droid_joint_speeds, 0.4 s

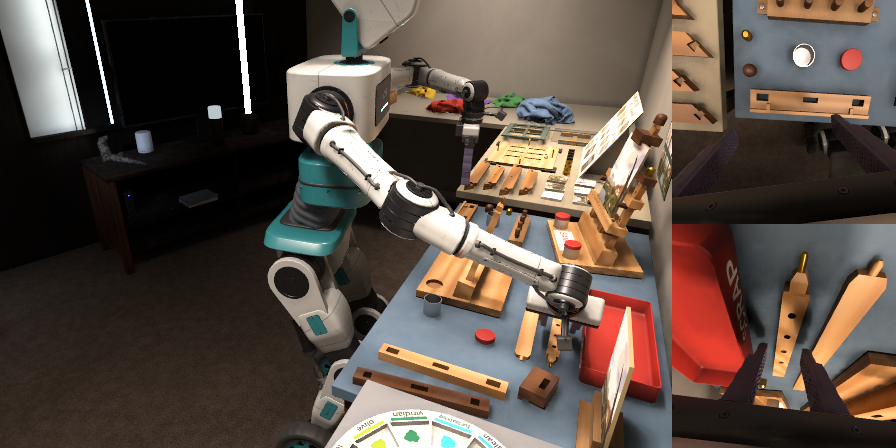R joints 66 43 -87 46 132 -63 -93, 588 -270 20, 15 65 -75, -98 22 0, 46. L joints 82 73 -86 123 -94 88 -130, 366 317 137, 0 0 -100, 0 -100 0, 128. Torso joints 350. Base. Camera 353 -1219 669, -24 87 -43, 97 26 -1

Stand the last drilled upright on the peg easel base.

[-0.06, -0.06, 0.03, -0.11, 0.01, -0.01, -0.07, 0.95, 0.00, 0.00, 0.00, 0.00, 0.00, 0.00, 0.00, 0.00, 0.000, 0.000, 0.000, 0.000]
